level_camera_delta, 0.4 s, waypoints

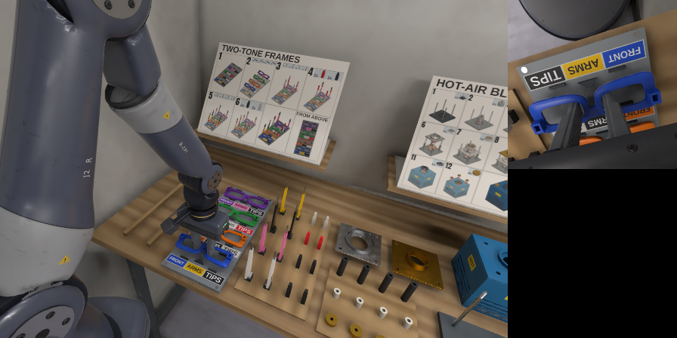R -83 528 433, 0 100 1, -92 0 40, 28. Camera 568, 4 55 83, 100 -8 0

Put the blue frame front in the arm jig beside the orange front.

R500508499500500500495
